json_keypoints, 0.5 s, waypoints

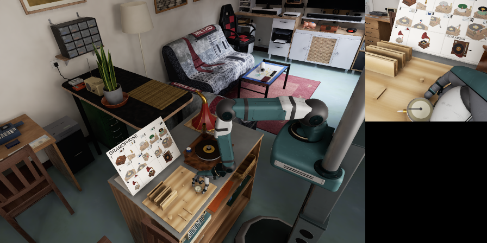R 459 267 32, 6 54 -84, 99 -11 0, 38, tips 15 10 124, 15 83 126, 6 43 73. Base. Camera -7 891 1107, 52 -60 -60, -79 -61 -7
{"arm": {"points": [452.2, 202.3, 132.5, 430.0, 270.2, 31.7, 488.2, 263.9, 31.7], "thumb": [15.3, 9.9, 124.5], "index": [14.7, 83.3, 125.5], "middle": [6.3, 43.4, 73.1]}, "base": [0.0, 0.0, 0.000]}

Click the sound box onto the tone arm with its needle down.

{"arm": {"points": [447.1, 241.1, 171.7, 431.4, 259.8, 50.7, 485.9, 278.9, 60.7], "thumb": [15.3, 9.8, 124.5], "index": [14.8, 83.7, 125.5], "middle": [6.3, 43.6, 73.5]}}
